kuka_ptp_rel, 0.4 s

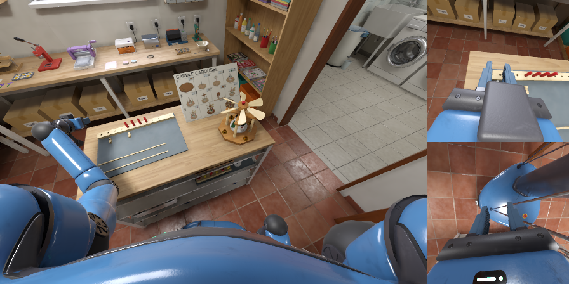R joints 1 -46 132 0 -106 -40, 80 -212 702, -34 1 -94, -58 79 21, 40. L joints 50 36 81 28 -69 -31, 598 694 956, 78 25 -57, 31 -95 1, 26. Torso joints 582. Base. Camera 98 10 1498, 58 1 -81, 3 -100 1

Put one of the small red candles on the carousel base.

R: PTP_REL {A1 -4.18, A2 -0.37, A3 0.30, A4 0.83, A5 -0.03, A6 4.40}
L: PTP_REL {A1 0.69, A2 0.18, A3 -0.70, A4 0.87, A5 0.17, A6 -0.61}
SET_base({forward 50.2, left -86.6, turn_left -2.47})
